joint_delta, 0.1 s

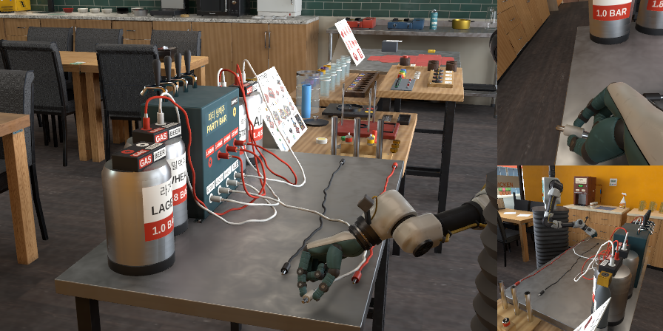R joints -23 10 112 -18 -40 90, 390 -298 36, 56 34 -75, 52 -85 0, 4, tips 15 33 124, 16 59 126, 7 44 64, -10 41 58, -22 41 52. Torso joints 360. Base. Camera 983 619 630, -43 -85 -30, -89 45 0

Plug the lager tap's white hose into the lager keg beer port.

R496517526518495473496t501509498i502492498m500501499r500500500l500501499 B500500500
